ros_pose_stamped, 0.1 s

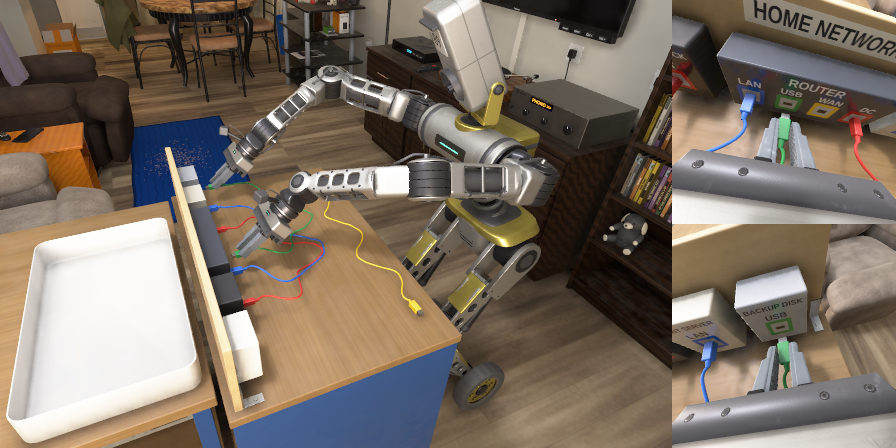R 657 -352 873, 76 -5 -64, -6 -100 0, 16. L 674 -19 873, 76 -4 -64, -5 -100 0, 16. Base. Camera 850 802 1543, -37 -72 -59, -89 45 1
right_pose: {position: {x: 0.6566, y: -0.3524, z: 0.8730}, orientation: {x: 0.906, y: -0.026, z: 0.422, w: 0.014}}
right_gripper: {position: 0.0157}
left_pose: {position: {x: 0.6736, y: -0.0193, z: 0.8734}, orientation: {x: 0.906, y: -0.022, z: 0.422, w: 0.013}}
left_gripper: {position: 0.0156}
base: {forward: 0.0000, left: 0.0000, turn_left: 0.000}

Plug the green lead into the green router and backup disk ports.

right_pose: {position: {x: 0.6607, y: -0.3526, z: 0.8730}, orientation: {x: 0.906, y: -0.027, z: 0.422, w: 0.014}}
right_gripper: {position: 0.0000}
left_pose: {position: {x: 0.6777, y: -0.0195, z: 0.8734}, orientation: {x: 0.906, y: -0.022, z: 0.422, w: 0.013}}
left_gripper: {position: 0.0000}
base: {forward: 0.0001, left: 0.0000, turn_left: 0.000}
